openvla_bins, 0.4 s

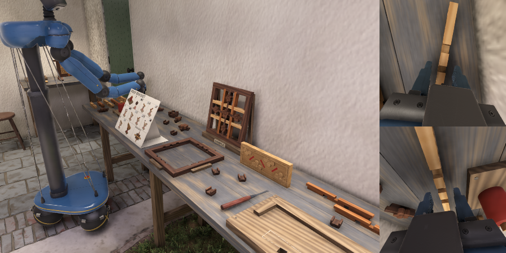R -422 -153 2282, -19 75 63, -85 20 -49, 44. L -454 -284 2622, -8 73 68, 97 -10 23, 44. Base. Camera 714, -1 -93 -36

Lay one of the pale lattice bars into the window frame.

129 145 135 128 130 127 10 128 145 135 128 128 128 10 128 128 128
